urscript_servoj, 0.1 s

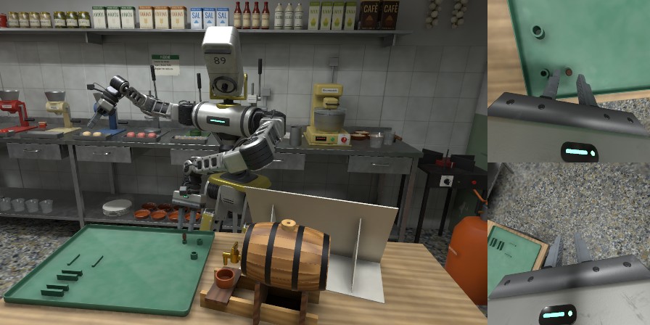R joints 93 99 -64 124 -104 90 49, 374 -473 1167, 55 -29 -78, -47 -88 0, 23. L joints 84 23 -113 117 55 -78 -65, 380 68 865, 32 7 -94, 22 -98 0, 32. Torso joints 447. Base. Camera 1074 784 1403, -79 -54 -29, -57 82 2
servoj([1.6215, 1.7275, -1.1149, 2.1590, -1.8222, 1.5747, 0.8589]) # right
rq_move(201) # right
servoj([1.4723, 0.4045, -1.9704, 2.0350, 0.9574, -1.3569, -1.1286]) # left
rq_move(180) # left
set_torso([0.447])
set_base([0.000, 0.000, 0.0000])

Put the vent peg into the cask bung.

servoj([1.4411, 0.3988, -1.9897, 1.9937, 0.9231, -1.3269, -1.1380]) # left
set_base([0.000, 0.000, 0.0003])
